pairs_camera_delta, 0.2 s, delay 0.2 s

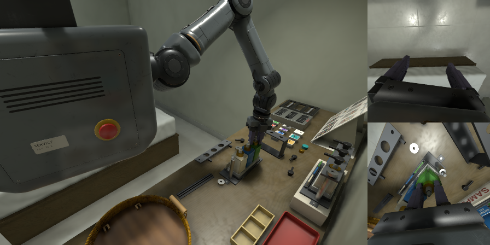R 332 86 817, 1 86 51, 100 -4 4, 29. L -481 39 934, 1 86 51, -88 25 -41, 94. Base. Camera 1423, -1 -86 -51

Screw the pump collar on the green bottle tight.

R: position x=+0 y=+0 z=+0 rotation rx=+0.6 ry=+40.9 rz=+24.3 grip=-29 | L: position x=+0 y=+0 z=+0 | base forward=+0 left=+0 turn_left=+0.0
